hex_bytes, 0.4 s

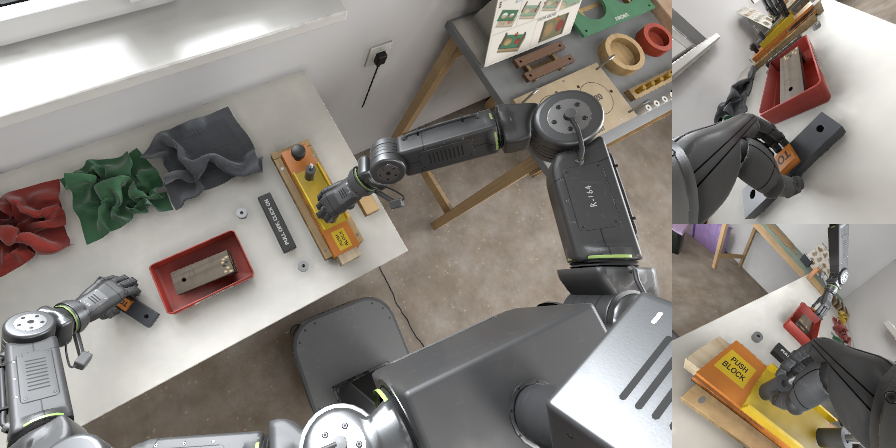R 114 775 246, 1 100 1, -87 2 -49, 17, tips 12 25 104, 18 54 105, 4 55 105, -11 49 103, -24 51 92. L -340 852 47, 0 100 0, -59 0 -81, 41, tips 12 -13 104, 18 -66 105, 3 -66 105, -10 -66 102, -23 -68 92. Base. Camera 866, 14 95 27, 99 -15 0

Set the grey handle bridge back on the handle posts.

800800800800800800BBF7E577281D80485080A7FD84F80B8008228007FF822800800800800800800800A638007E38017FF82D801801845800800855801801846800800800800
